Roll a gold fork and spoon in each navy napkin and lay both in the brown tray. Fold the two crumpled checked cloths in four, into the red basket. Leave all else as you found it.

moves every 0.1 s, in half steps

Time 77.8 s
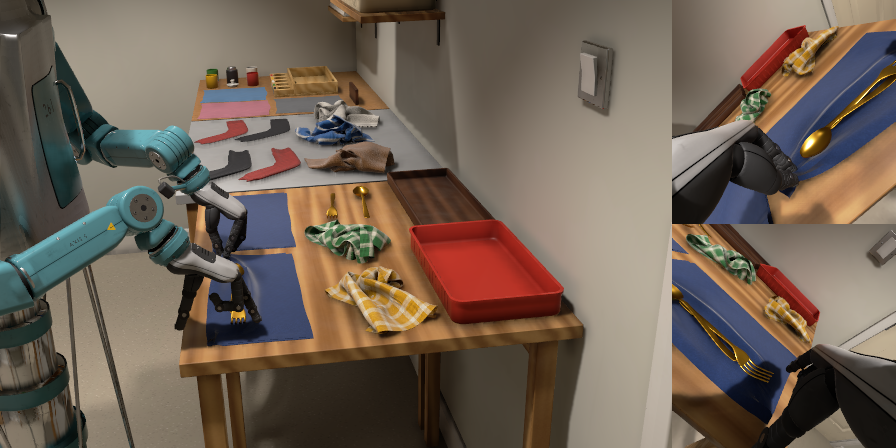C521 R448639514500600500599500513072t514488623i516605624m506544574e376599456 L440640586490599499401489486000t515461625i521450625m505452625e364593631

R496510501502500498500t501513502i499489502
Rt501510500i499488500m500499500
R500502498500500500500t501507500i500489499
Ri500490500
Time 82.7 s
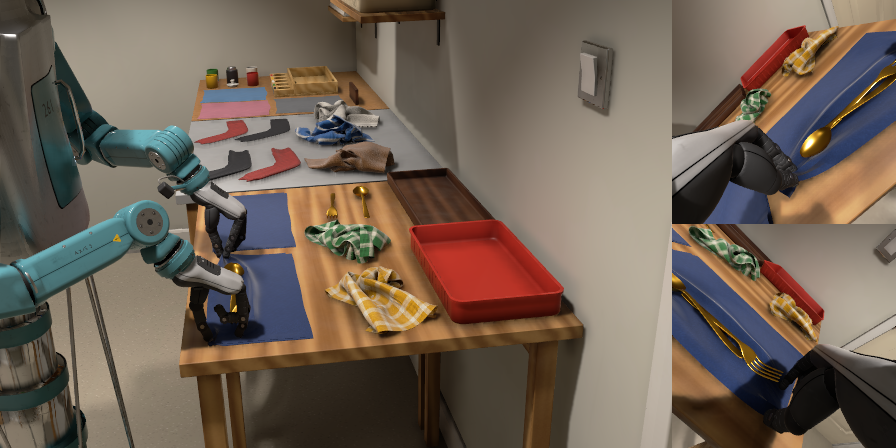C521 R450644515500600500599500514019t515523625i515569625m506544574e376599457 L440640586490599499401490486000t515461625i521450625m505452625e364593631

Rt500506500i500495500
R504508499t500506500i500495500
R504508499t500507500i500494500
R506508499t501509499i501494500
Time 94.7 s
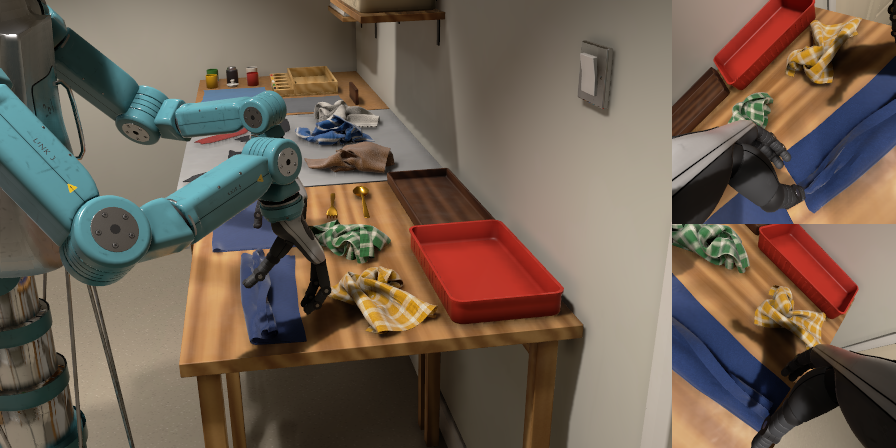C521 R472630520455589495588545513082t515497624i521592626m504595626e425584463 L463630588455589492412454489042t515481625i521424625m504424625e399582623

R483498513505502485500i500489500m500489500 L486498481499500484500
R483496515505502485500i500496500m500488500 L486498481499500484500
R481496514506500483500t500501498i500497500m500495500 L485498483499498484500
R481498512506500483500t500506499i500497500m500495500 L485498483499498484500
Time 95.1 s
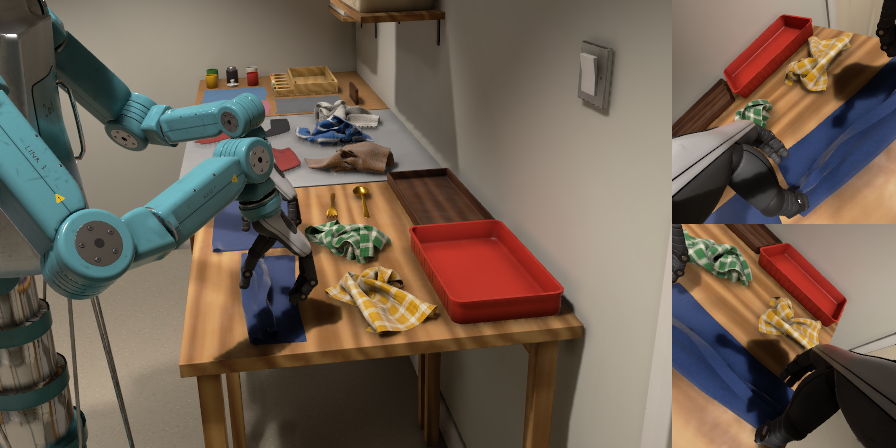C521 R469629523466594499593533514065t515504625i521584626m504583626e421587460 L460630584466594492407466488055t515488625i521418625m504418625e392585625

R481498512506500483500t500509500 L485498483499500484500
R481498512505500485500t500503500m500496499 L486498481499500484500
R483498513505500485500m500499500 L486498481501500484500
R483498513504502482500t500499500 L485498483501500484500
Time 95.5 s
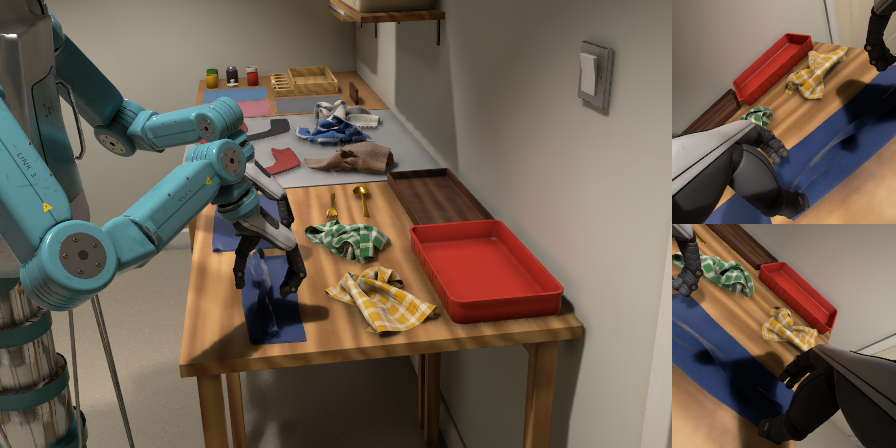C521 R465629526478598503597521515056t515509625i521581626m504580625e416589458 L457629580478597492403478488055t515488625i521418625m504418625e386588626

R483504511504502482500t500507499i500495499m500498499 L485500483499500484500
R486508509506500483500t500501500i500500499m500501500 L487504485499498484500
R488512508505500485500t500502500i500499500m500499500 L490512488500498482500
R489518506503502484500i500503500m500502500 L492518490500498482500
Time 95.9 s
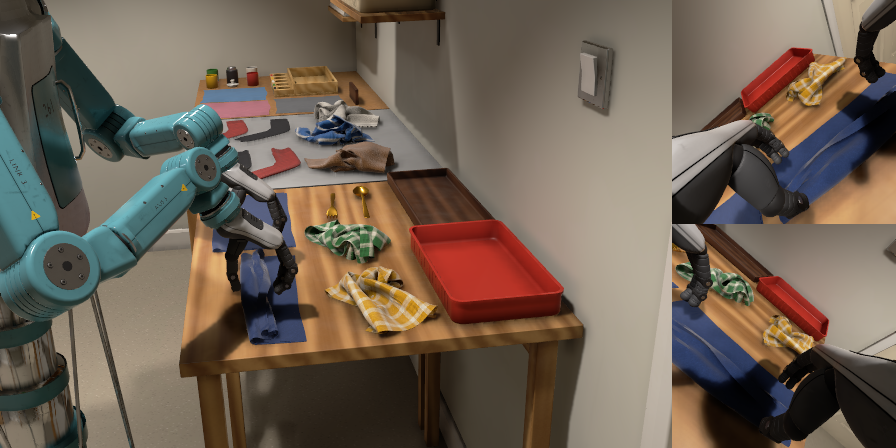C521 R463630528491599506599508515053t515512625i521579625m504580625e410592456 L455630577491599491401490487055t515488625i521418625m504418625e380591626

R491520506504502482500t500501500m500501500 L493520493502500482500e473508505
R491518506504502482500i500501500 L494520491502500482500e475506503
R491518504503502484500 L494520491502498482500
R491518504503500484500 L493520493501498484500
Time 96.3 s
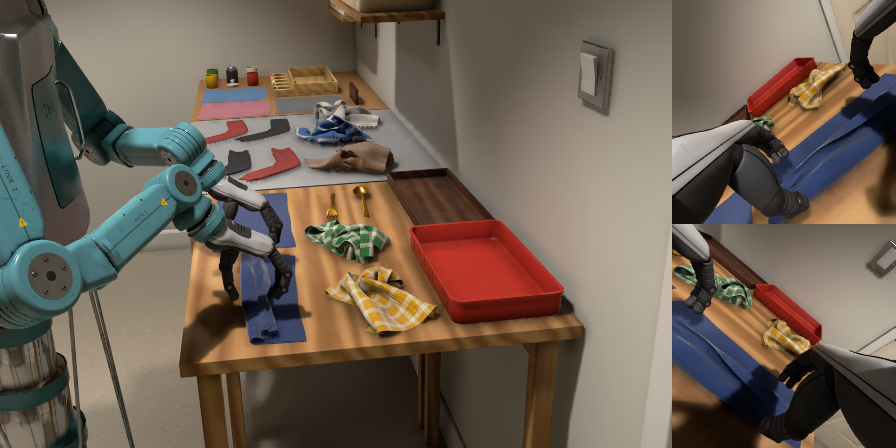C521 R461634529504600509599495513054t515512625i521581625m504581625e404594455 L454634575505600492401504486055t515488625i521418625m504418625e374593626

R493512503502500490500 L495512495500500490500
hold
hold
hold
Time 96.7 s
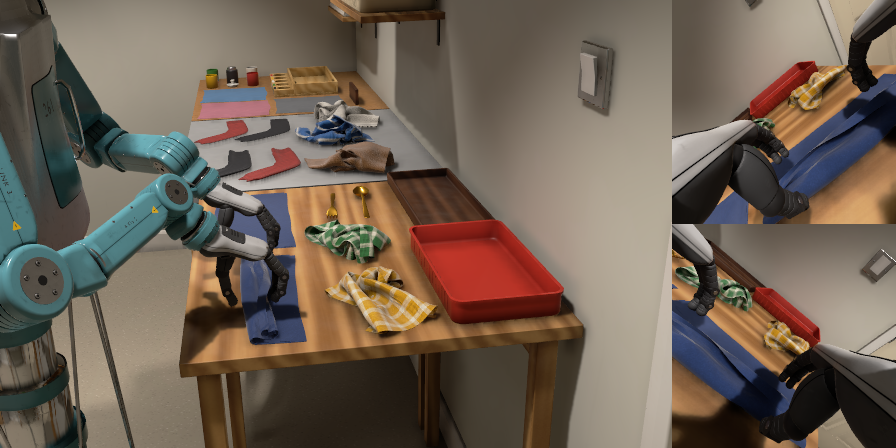C521 R460636530508599509599491513054t515512625i521581625m504581625e402594454 L454636575510599492401508486055t515488625i521418625m504418625e372593626

L500500500
hold
hold
R502508500 L500508500
R502516500 L500516500
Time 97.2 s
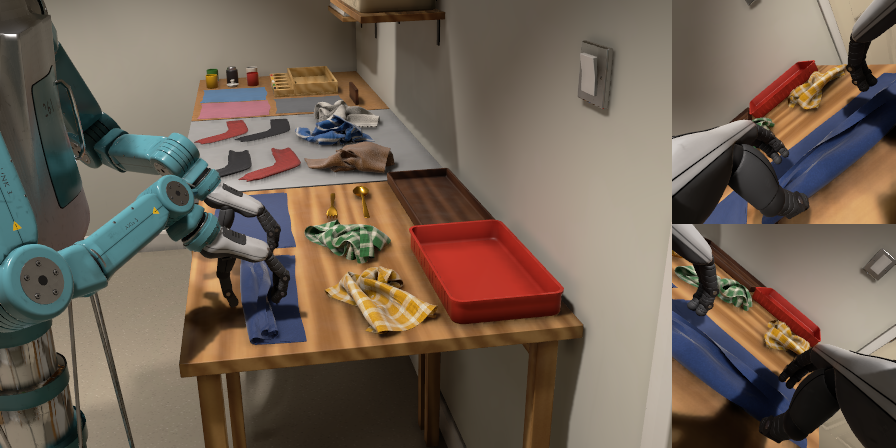C521 R461636530508599510599491513054t515512625i521581625m504581625e402594454 L454637575510599492401508486055t515488625i521418625m504418625e372594626

R500520502 L500520498500498500500
R500518502 L500518498
R500520502e502500498 L500518498
R500518500 L500518500
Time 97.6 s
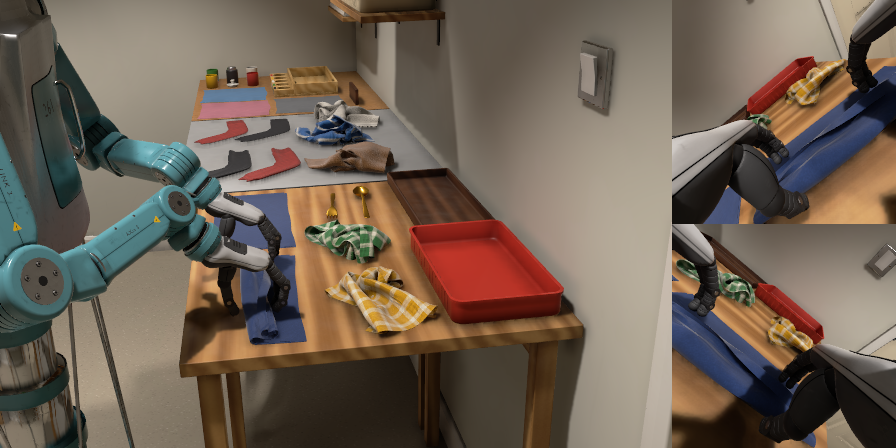C521 R461641530508599509599491513054t515512625i521581625m504581625e402595455 L454641574510599493401508485055t515488625i521418625m504418625e371594625

R500510500 L500512500
hold
hold
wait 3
L500498498
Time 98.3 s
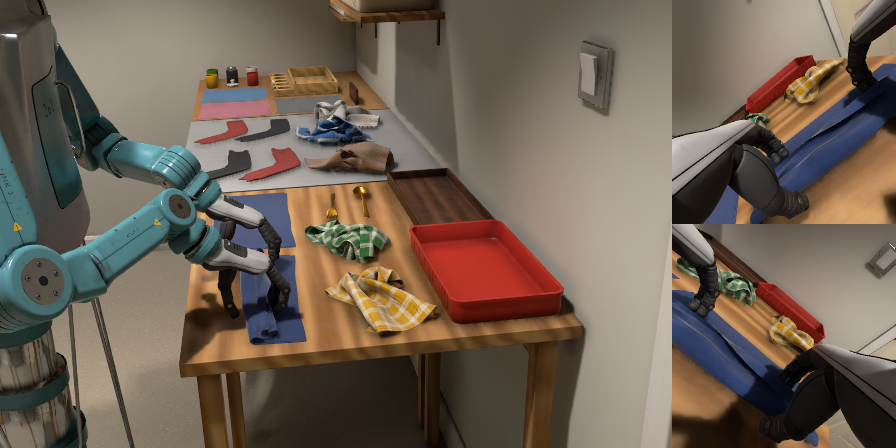C521 R461642530508599509599491513054t515512625i521581625m504581625e402595455 L454642574510599493401508485055t515488625i521418625m504418625e371595625

hold
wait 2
R500502500
R500504500 L500504502
R500504500502500500500 L500506502
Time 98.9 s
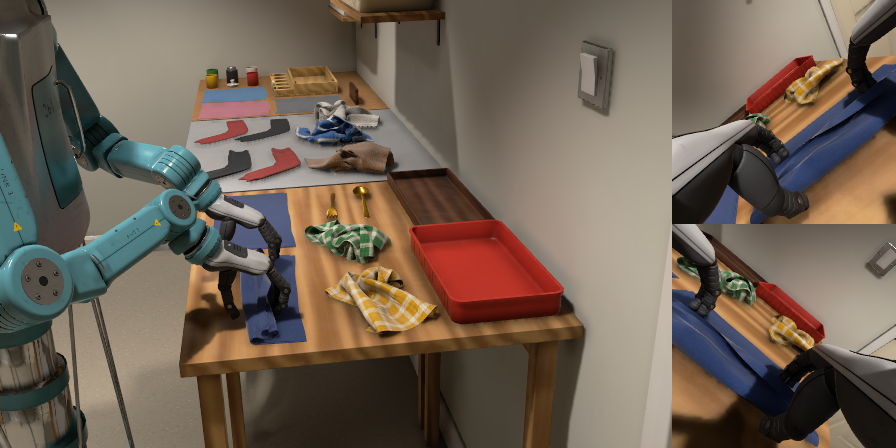C521 R461642530508599509599491513054t515512625i521581625m504581625e402595455 L454642574510599493401508485055t515488625i521418625m504418625e371595624

R500504500 L500506502
R500504498 L500504500500500498500
R500506500 L500504500
hold
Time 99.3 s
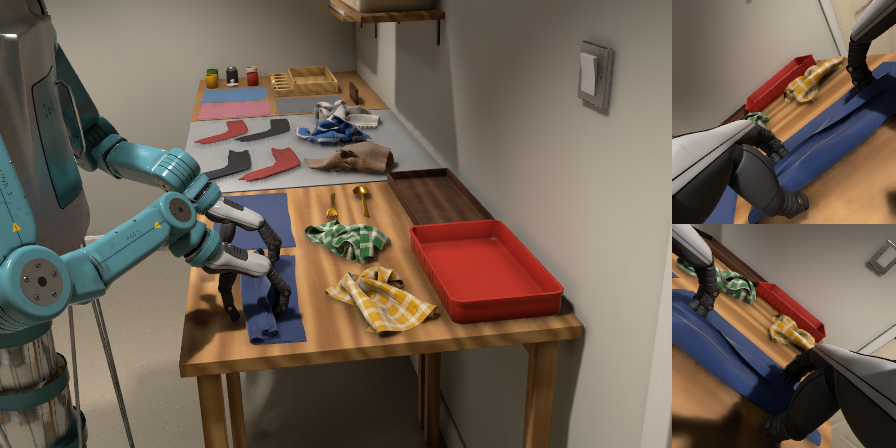C521 R461643530508599510599491513054t515512625i521581625m504581625e401595455 L454643574510599493401509485055t515488625i521418625m504418625e370595624

R500502500
hold
hold
R502500500t500505500i500495500m500495500 L502502500t500493500i500505500m500505500
hold
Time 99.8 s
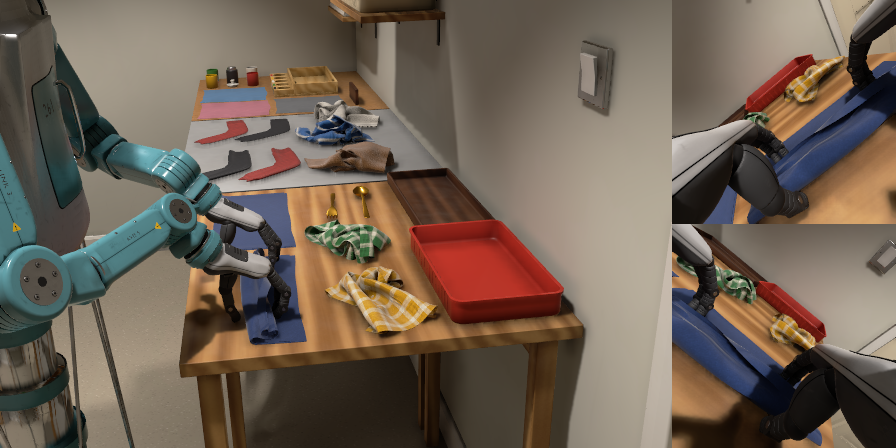C521 R461644530508599510599491513050t515514625i521578625m504579625e401595455 L454644574510599493401509486050t515485625i521420625m504420625e370595624

R502500500t500505500i500495500m500495500 L504500501i500505500m500505500
R502500500t500504500i500495500m500495500 Lt500495500i500505500m500505500
R504500501t500504500i500495500m500495500 L504500501t500496500i500505500m500505500
Rt500504500i500495500m500495500 Lt500496500m500505500
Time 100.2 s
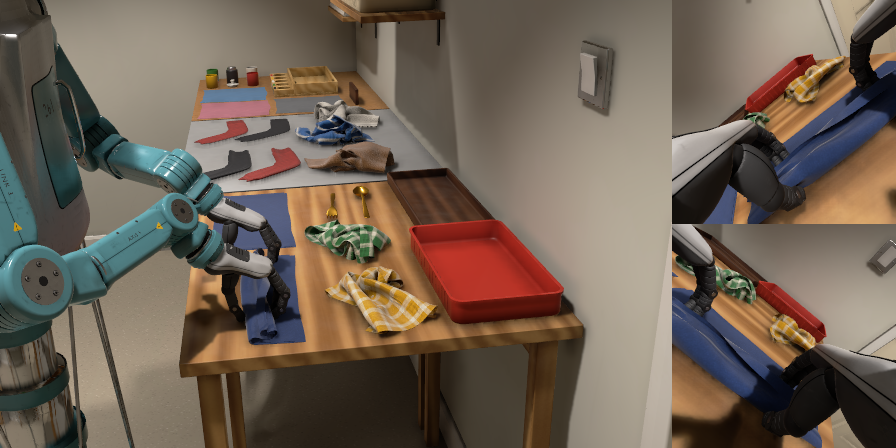C521 R461644530508599510599491513038t515519625i521572625m504573625e402595455 L455644575510599493401509485038t515479625i521426625m504426625e371595624

R502500500t500505500i500495500m500495500 L502500500t500496500i500504500m500505500
R502500500t500505500i500495500m500495500 L502502500t500495500i500504500m500505500
Rt500505500i500495500m500495500 L504502501t500495500i500504500m500505500
R502500500t500505500i500495500m500495500 Lt500494500i500504500m500501500
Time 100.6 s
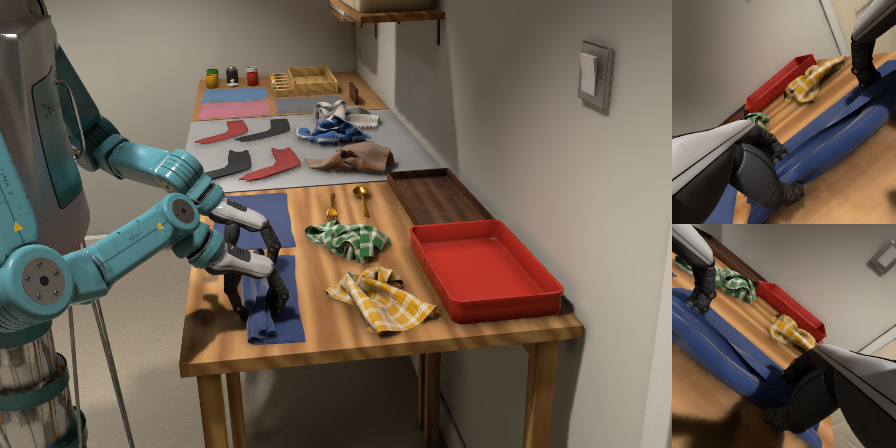C521 R462644530508599510599491513028t515524625i521567625m504567625e402595455 L455644575510599493401509485029t516475625i521431625m504432626e371595624

R502502500t500505500i500495500m500495500 L502500500t500494499i500504500m500499499
R504502501t500506500i500495500m500495500 L502500500t499494499i500504500
Rt500506500i500495500m500495500 L504500501t499495500i500504500m500499500
Rt500506500i500500499m500495500 Li500504500
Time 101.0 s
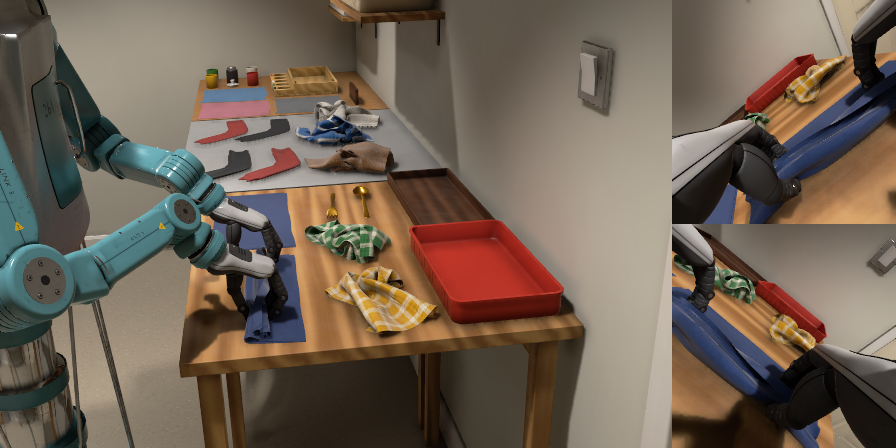C521 R462644530508599510599491513019t516528625i521563626m504561626e402595455 L456644575510599493402509485021t515469624i521436625m504430625e372595624

R502500500t500507500i500501500m500495500 L502500498500500502500t500497500i500504500m500499500
Rt500508499m500500499 L502502498t500495500i500504500
R504502501t500509499 L504502501t500495500i500504500
Rt499507499 Lt500495500i500505500
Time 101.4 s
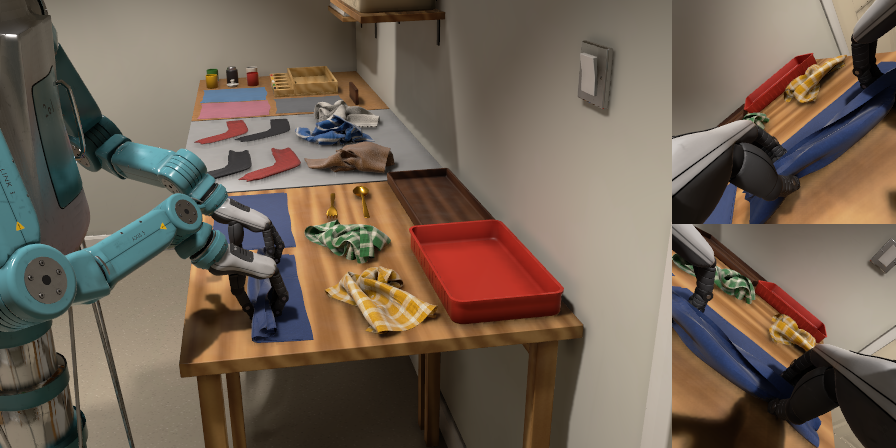C521 R463644530508599510599491513012t516536625i521565626m504560625e402595456 L456644575510599493401508485015t515465625i521440625m504429625e372595624

Rt499506499 L502500500t500495499i500505500
Rt500505500 Lt500494499i500505500m500499500
Rt500505500m500501501 Li500500499
Rt500505500 Li500499500
